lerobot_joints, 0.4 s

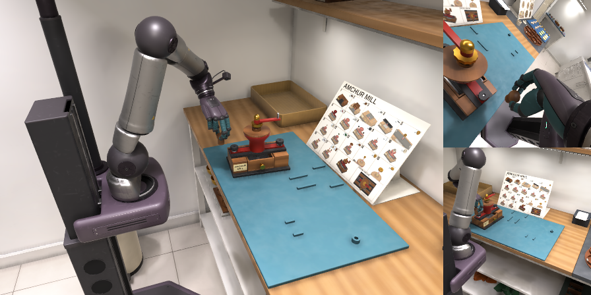R joints 7 22 59 110 -45 89 144, 375 145 185, 0 0 -100, 24 -97 0, 24, tips 15 27 124, 24 66 125, 6 66 125, -10 42 56, -22 41 51. Torso joints 687. Base. Camera 113 -861 748, 22 83 -51, 96 -28 -5
{"j1.pos": 7.1, "j2.pos": 21.6, "j3.pos": 59.3, "j4.pos": 110.5, "j5.pos": -45.4, "j6.pos": 89.1, "j7.pos": 144.4, "grip.pos": 25, "thumb_x.pos": 15.2, "thumb_y.pos": 26.9, "thumb_z.pos": 123.9, "index_x.pos": 23.6, "index_y.pos": 66.5, "index_z.pos": 125.1, "middle_x.pos": 5.6, "middle_y.pos": 65.7, "middle_z.pos": 125.0, "ring_x.pos": -10.3, "ring_y.pos": 41.8, "ring_z.pos": 56.1, "little_x.pos": -21.7, "little_y.pos": 41.0, "little_z.pos": 51.2, "t1.pos": 687.3, "forward.pos": 0.0, "left.pos": 0.0, "turn_left.pos": 0.0}

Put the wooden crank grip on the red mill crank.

{"j1.pos": 7.4, "j2.pos": 24.3, "j3.pos": 57.7, "j4.pos": 90.6, "j5.pos": -49.2, "j6.pos": 100.8, "j7.pos": 129.7, "grip.pos": 10, "thumb_x.pos": 17.2, "thumb_y.pos": 47.7, "thumb_z.pos": 117.8, "index_x.pos": 22.8, "index_y.pos": 55.8, "index_z.pos": 122.2, "middle_x.pos": 6.2, "middle_y.pos": 55.2, "middle_z.pos": 121.1, "ring_x.pos": -10.5, "ring_y.pos": 42.0, "ring_z.pos": 55.9, "little_x.pos": -21.3, "little_y.pos": 41.0, "little_z.pos": 51.1, "t1.pos": 687.7, "forward.pos": -0.1, "left.pos": -0.1, "turn_left.pos": 0.0}
